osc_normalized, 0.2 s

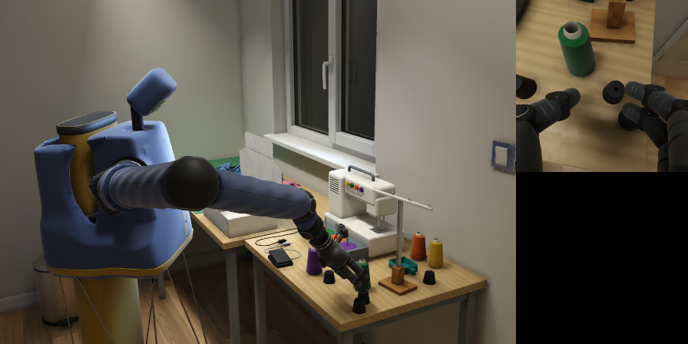R 779 -124 80, 43 40 -81, 69 -72 1, 56, tips 0 -40 177, 15 38 178, -15 38 178. Camera 835 -1647 858, -21 94 -27, 98 21 -4

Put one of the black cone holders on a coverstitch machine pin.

[0.065, -0.029, 0.003, -0.013, 0.026, 0.202, 0.26, 0.000, 0.000, 0.000, 0.000, 0.000, 0.000, 0.000, 0.000, 0.000]
